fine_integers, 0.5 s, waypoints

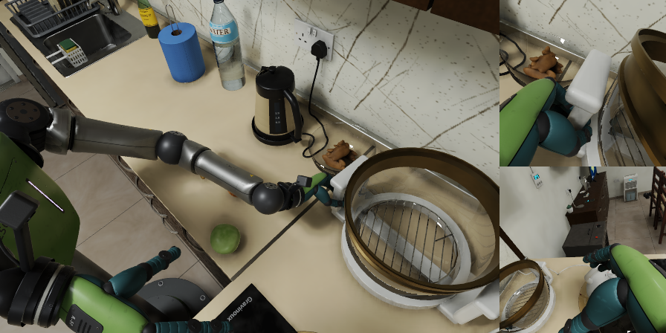R 480 -213 423, 67 41 -62, 53 -85 0, 96, tips 15 -12 123, 21 106 124, 4 106 125, -13 107 122, -28 104 102. L 779 83 70, 76 -34 -56, -38 -92 4, 3, tips 13 -36 122, 17 -51 124, 4 -57 125, -12 -66 121, -31 -54 109. Camera 579 -335 815, -4 60 -80, 99 -8 -11
47989,-21302,42289,-25360,-7230,-12251,9600,1492,-1201,12307,2112,10563,12425,393,10631,12533,-1256,10666,12163,-2815,10435,10224,77877,8262,6974,25548,-4789,13441,282,1313,-3626,12196,1697,-5113,12359,437,-5703,12462,-1191,-6611,12097,-3057,-5381,10893

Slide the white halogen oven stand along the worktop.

47943,-21293,42310,-25359,-7230,-12256,9600,1492,-1200,12307,2112,10562,12425,393,10631,12533,-1256,10666,12164,-2815,10434,10224,77103,7962,6880,25601,-4501,13448,0,1929,-6077,11166,1968,-3831,11818,471,-4767,11996,-1190,-6099,11994,-2450,-5183,10791
